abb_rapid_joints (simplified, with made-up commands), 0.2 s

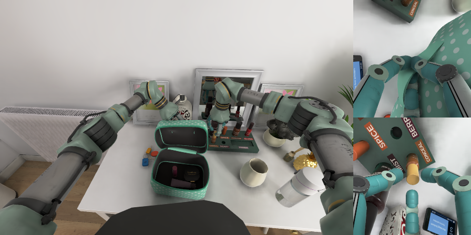R joints 84 36 -91 76 -126 103 77, 585 -259 871, -2 -1 -100, -35 94 -1, 28, tips 0 -22 147, 19 11 146, -19 11 146. L joints 75 2 -66 43 -109 99 -125, 587 -88 909, -23 -61 -76, -57 -55 61, 0, tips 0 5 148, 5 -4 148, -9 -7 149. Torso joints 347. Base. Camera 112 -10 1390, 75 -7 -66, -9 -100 0
T_ROB_R: MoveAbsJ [84.2,36.2,-91.0,75.7,-126.0,103.5,77.1], v10, fine, tool0;
T_ROB_R: g_MoveTo 27.7;
T_ROB_R: Set_thumb [0.0,-22.1,146.5];
T_ROB_R: Set_index [19.1,10.8,146.4];
T_ROB_R: Set_middle [-18.8,10.7,146.0];
T_ROB_L: MoveAbsJ [74.9,2.0,-66.2,43.0,-109.0,99.2,-125.2], v10, fine, tool0;
T_ROB_L: g_MoveTo 0.0;
T_ROB_L: Set_thumb [0.0,4.8,147.9];
T_ROB_L: Set_index [5.3,-3.7,148.2];
T_ROB_L: Set_middle [-9.4,-6.7,148.7];
Set_torso [347.4];
Set_base [0.0,0.0,0.0];

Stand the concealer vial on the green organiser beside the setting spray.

T_ROB_R: MoveAbsJ [89.5,37.1,-91.6,77.9,-124.8,108.4,75.9], v200, fine, tool0;
T_ROB_R: g_MoveTo 29.3;
T_ROB_R: Set_thumb [0.0,-23.1,146.5];
T_ROB_R: Set_index [20.1,11.7,146.4];
T_ROB_R: Set_middle [-19.8,11.7,146.0];
T_ROB_L: MoveAbsJ [74.8,2.1,-66.1,43.3,-109.0,99.0,-125.0], v10, fine, tool0;
T_ROB_L: g_MoveTo 43.9;
T_ROB_L: Set_thumb [0.0,-25.3,126.6];
T_ROB_L: Set_index [-29.4,17.4,115.0];
T_ROB_L: Set_middle [27.0,15.4,116.4];
Set_base [-0.1,0.1,0.0];
